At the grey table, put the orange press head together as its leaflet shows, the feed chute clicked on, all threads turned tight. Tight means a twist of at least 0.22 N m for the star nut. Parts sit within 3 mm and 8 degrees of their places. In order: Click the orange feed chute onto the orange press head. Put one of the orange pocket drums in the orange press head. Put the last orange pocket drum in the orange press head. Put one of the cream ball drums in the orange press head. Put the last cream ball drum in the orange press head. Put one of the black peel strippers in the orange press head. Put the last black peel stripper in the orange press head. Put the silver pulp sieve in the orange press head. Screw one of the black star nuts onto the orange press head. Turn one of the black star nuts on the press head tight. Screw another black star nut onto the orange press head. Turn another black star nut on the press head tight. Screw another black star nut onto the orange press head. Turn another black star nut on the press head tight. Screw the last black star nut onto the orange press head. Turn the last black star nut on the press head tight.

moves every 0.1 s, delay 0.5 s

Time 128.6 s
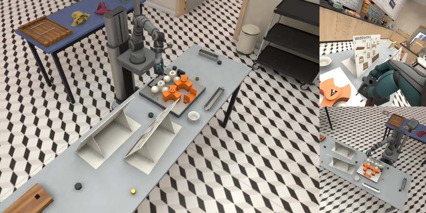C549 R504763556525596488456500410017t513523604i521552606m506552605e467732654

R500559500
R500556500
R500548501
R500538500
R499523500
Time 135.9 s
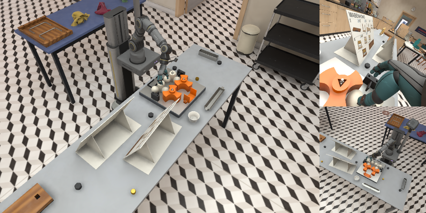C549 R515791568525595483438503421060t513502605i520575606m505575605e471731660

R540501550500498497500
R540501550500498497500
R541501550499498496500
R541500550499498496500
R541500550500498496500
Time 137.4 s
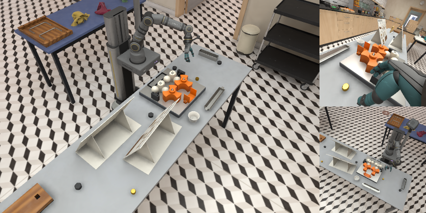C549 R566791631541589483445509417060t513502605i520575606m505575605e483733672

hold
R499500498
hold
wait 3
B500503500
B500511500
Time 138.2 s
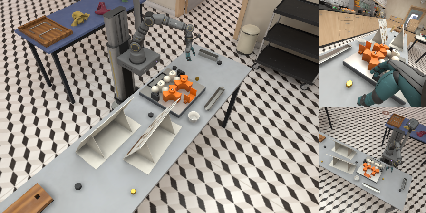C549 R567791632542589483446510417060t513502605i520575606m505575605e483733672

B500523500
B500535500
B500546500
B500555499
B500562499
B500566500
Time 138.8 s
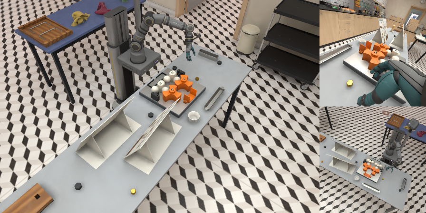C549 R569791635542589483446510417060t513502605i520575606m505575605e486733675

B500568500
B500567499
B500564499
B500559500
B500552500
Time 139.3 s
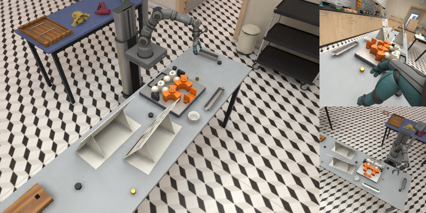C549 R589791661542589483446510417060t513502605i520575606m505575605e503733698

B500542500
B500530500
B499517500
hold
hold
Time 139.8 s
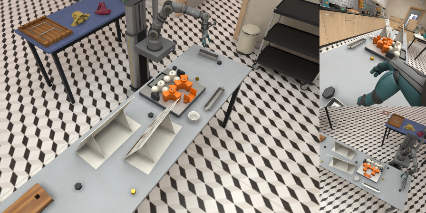C549 R607792683542589483445510417060t513502605i520575606m505575605e523733723

hold
hold
hold
hold
R501508500502500505500
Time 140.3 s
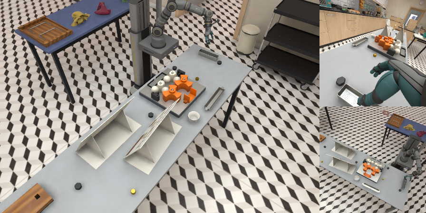C549 R611791690542589483445510417060t513502605i520575606m505575605e528733730

R502516500505500511500
R504525501507500517500
R505530501509500520500
R506533501509499521500
R505534501509499521500
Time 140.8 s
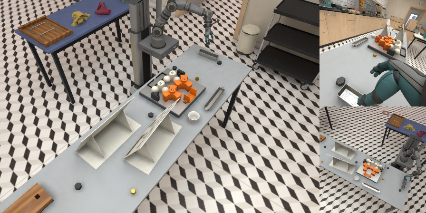C549 R612792690541590483445510417060t513502605i520575606m505575605e528733730

R503531500507499518500
R502527500506500514500
R501517499
R500508499502500504500
hold
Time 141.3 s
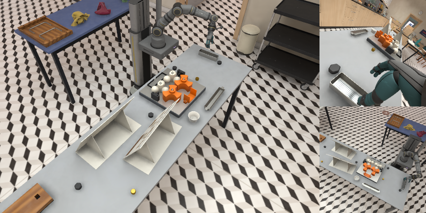C549 R613805691513599495444503417060t513502605i520575606m505575605e543744726

R499499499500500500500
hold
R499501499
R499510499
R499520499
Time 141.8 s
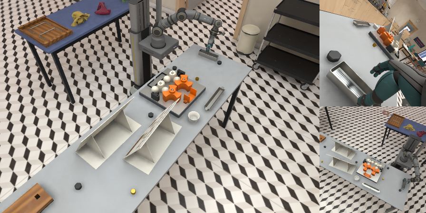C549 R613813691500600500444500417060t513502605i520575606m505575605e549751725

R499527499
R499527500
R500524500
R500520500
R500513499
hold
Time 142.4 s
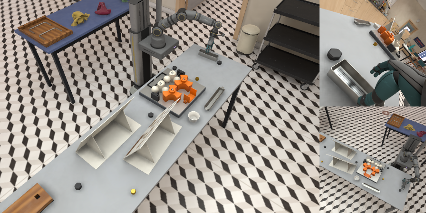C549 R613818691500600500444500417060t513502605i520575606m505575605e550752725

hold
Rt500501500m500497500
Rt500507500i500495500m500492500
Rt500510500i500491500m500488500
Rt500510500i500491500m500488500
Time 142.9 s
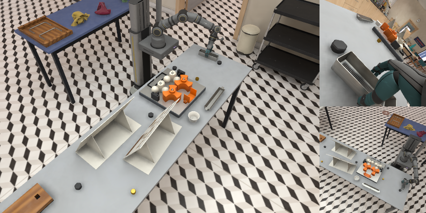C549 R613826691500600500444500417060t513502605i520575606m505575605e552754724

Rt500510500i500491500m500488500
Rt500497500i500489500m500502500
Rt500503499i500499499m500498498
R499500500t500510499i500498499m500496498
Rt501518498i499498499m500493498
Rt501515498i499496499
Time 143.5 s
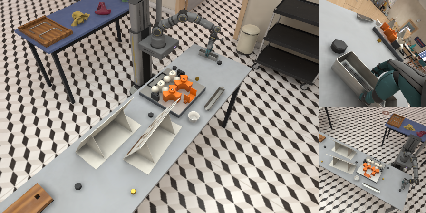C549 R613826691500600500444500417043t513510605i520566606m505565606e552754724

Rt501515498i499493499m500491498
hold
hold
R499486499498500495500
R499472500496500490500
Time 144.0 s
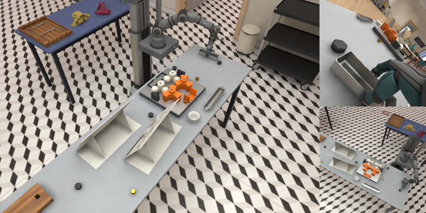C549 R613826691500600500444500417041t513511605i520565605m506564605e552754724

R497454500494500485500
R496444500493500482500
R492437496492498481500
R486437490492496481500
R477445480494492486500
R468455470495488491500
R461470461497485498500
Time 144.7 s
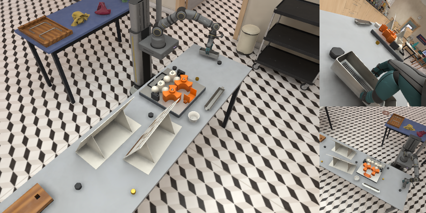C549 R613813691515599494444504417041t513511605i520564605m506564605e543744727

R456482456498483504500
R454492454499482508500
R453496453498481510500
R452498454498481510500
R451499455498481510500
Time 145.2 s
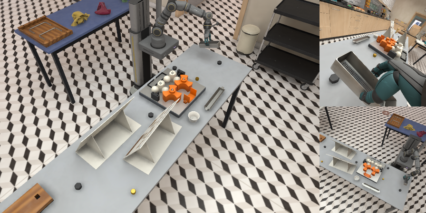C549 R603791682536593489457506410041t513511605i520564605m506564605e521730729

R450500457497481510500
R449500458497481510500
R448499460496481510500
R447499461495481510500
R446499462494482510500
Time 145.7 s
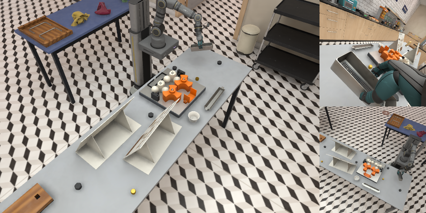C549 R585789664527596495481500402041t513511605i520564605m506564605e507727730

R446500462494482509500
R446500462494482509500
R446500463493481508500
R446500463493481508500
R446500462492481508500
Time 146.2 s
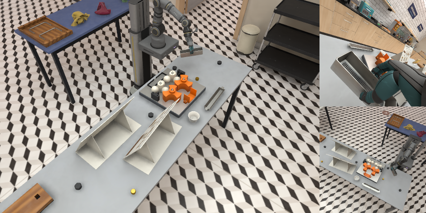C549 R562789646513599496511494401041t513510605i520564605m506564605e499726731

R447500462492481507500
R447500461491481507500
R447500461490480506500
R448500460490480506500
R448501460490480505500
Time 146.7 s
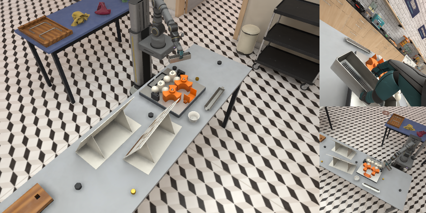C549 R535789628503599488541488410041t513510605i520564605m506564605e499727728

R450505462493481504500
R458516467500484503500
R468529474508488502500
R482539484516493501500
R492542491519497500500
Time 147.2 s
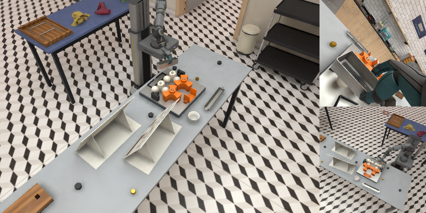C549 R512790610499597475567482428041t513510605i520564605m506564605e507730713

R499537496518500500500
R500528498514501500500
R501516500
R500506500503500500500
hold
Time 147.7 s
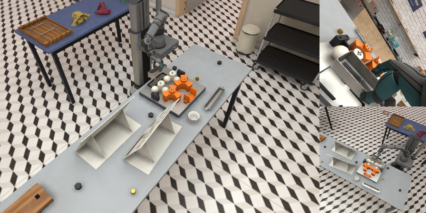C549 R499800600500599484579490439041t513510605i520564605m506564605e506744690

hold
hold
hold
hold
R502499501
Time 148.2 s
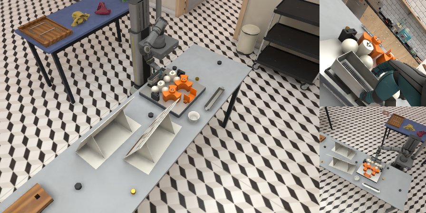C549 R499810600500600500579500438041t513510605i520564605m506564605e505750685

hold
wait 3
R500500500
R501502500500499501500
R501505499
R502506498500498501500
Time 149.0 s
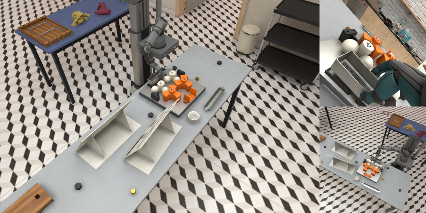C549 R499809600500600500579500438041t513510605i520564605m506564605e505750685

R502506498
R501505499500499501500
R501505500
R500506500t499515498i500494499
R501506500
R500506500
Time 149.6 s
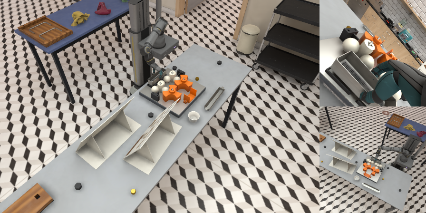C549 R499811599499600500580501439041t513510605i520564605m506564605e505751684

R500506500
R500506500
R501505500
hold
hold
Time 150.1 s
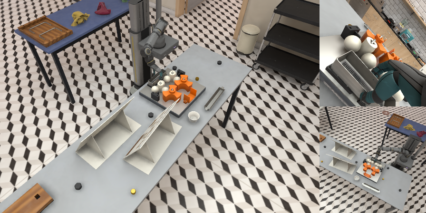C549 R499814599499600500580501440041t513510605i520564605m506564605e506751684

hold
Rt500507499i500497500m500496499
Rt501500500i500500501m500499500
Rt500499500i500501500m500501500
Rt500499500i500502500m500502500
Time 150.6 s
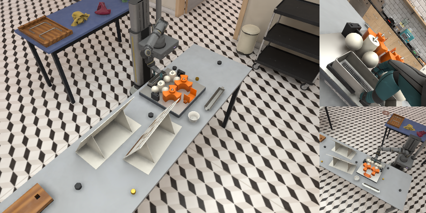C549 R500816599499600500580501440042t513510604i520564605m506564605e506752683

Rt500499500i500502499m500503500
Rt500498500i500503500m500503500
R500500500t500494500i500508500m500508500
Rt500495500
Rt500498500
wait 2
Rt500501500
R500499500
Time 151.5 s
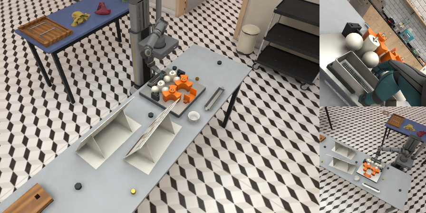C549 R500816599499600500580501440056t513504605i520572606m506572605e506752683

hold
R500493500
R501482500
R501467500
R501454500
R500445500
R500442500
R500448500
R500459501t500505500i500499500m500498500
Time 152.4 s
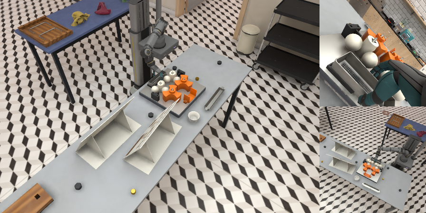C549 R500813599499600500580501440057t513504605i520574606m506574605e505750684

R500473500t500502500
R500486500t500502500
Rt500507500i499496500m500496500
Rt499500500i500501500m499500500
Rt500505500i500498500m500497500
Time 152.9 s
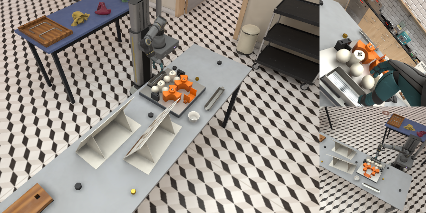C549 R500790599498600500580501440057t513505605i520574606m506574605e503748686

Rt500498500m499500500
R501500500m500499500
R502501501502502500500m500501500
R504503504505505500500
R507506507509510501500
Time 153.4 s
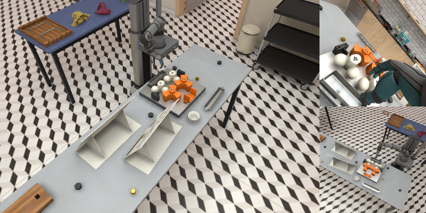C549 R499785599499600500580501440049t512510605i520572606m505571605e502748686

R510508510513514501500e507497504
R513509512516518502500e506496505
R515510513518522504500e505494506
R518511515519526506500e507493507
R520510515519530508500e508492508
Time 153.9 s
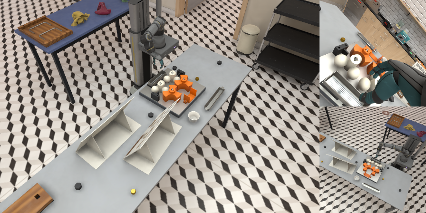C549 R501786601498600505577505436050t513509605i520571606m505571605e503748686

R521509515517533511500e509492509
R521506513513535513500e509492511
R522504511508535514500e509492512
R523501508503535515500e508491513
R523497505497534515500e508491513
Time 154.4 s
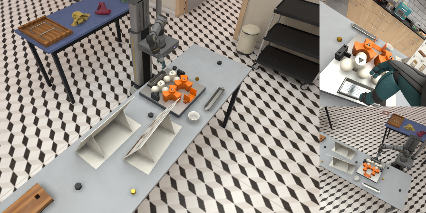C549 R508791608499594535545532416050t513508605i520571606m505571605e506745689

R523493502492533514500e508491514
R523490499487530513500e507492514
R524487497484527511500e507492513
R524484495481523508500e506493512
R523482494480520505500e505494512
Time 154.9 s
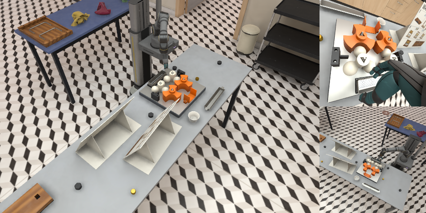C549 R518792613500591542489541410050t513508605i520571606m505571605e510741694

R521482494481516503500e503495510
R519484495483512502500e503495508
R515487496486508501500e502496507
R511491498490505500500e501497505
R507494499
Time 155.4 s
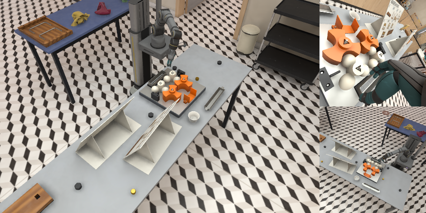C549 R527787611500598520454517413050t513508605i520571606m505571605e513738700

hold
R500499499500501500500
R500500499
hold
hold
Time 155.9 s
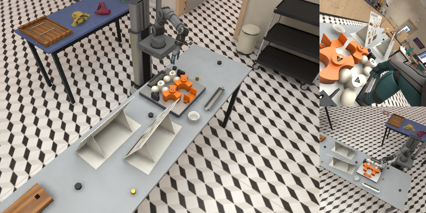C549 R533781609500600500443500418050t513508605i520571606m505571605e513736703

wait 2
B501495500
B503487500
B505476500
B507466500
B509458500
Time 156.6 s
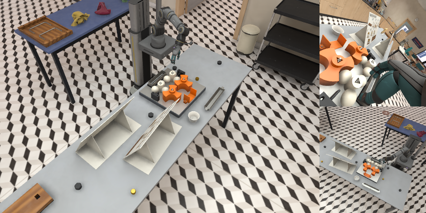C549 R533781608500600500442500419050t513508605i520571606m505571605e513737703

B510450500
B512443500
R499500499 B513437500
B514433500
B514431500
